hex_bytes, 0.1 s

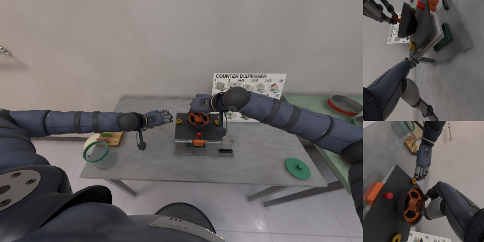R 82 423 395, 13 87 47, -96 -1 29, 1, tips 16 35 124, 16 58 125, 6 45 62, -10 43 56, -22 42 50. L -129 533 412, -17 87 46, -91 3 -40, 96, tips 15 34 109, 21 -128 109, 4 -127 111, -12 -127 108, -29 -121 88. Base. Head 17 50. Camera 657, 0 77 64, 100 0 0

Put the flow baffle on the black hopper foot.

800800800800800800F8E8007E48077FF81D8078008008008008008008008008007ED8CC7B281B84A8690007FD7E180D80181F81580080E80D80280C809800800800800800800800800
